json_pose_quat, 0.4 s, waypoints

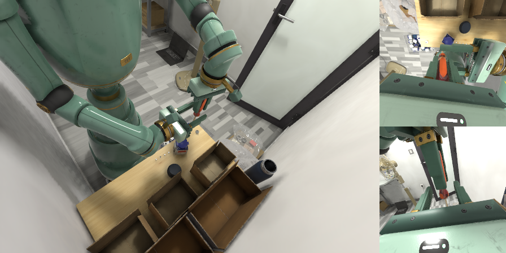R 447 -27 1011, 41 91 1, 91 -41 -1, 52. L 451 -25 1035, 0 0 -100, -55 -84 0, 23. Base. Camera 504 -407 1461, -9 57 -82, 88 43 20
{"right": {"position": [0.447, -0.027, 1.011], "rotation": [0.388, -0.592, -0.379, -0.596], "gripper": 0.052}, "left": {"position": [0.451, -0.025, 1.035], "rotation": [0.002, 0.958, -0.285, -0.001], "gripper": 0.023}, "base": [0.000, 0.000, 0.000]}

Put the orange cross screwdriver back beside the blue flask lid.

{"right": {"position": [0.448, -0.027, 1.011], "gripper": 0.000}, "left": {"gripper": 0.000}}
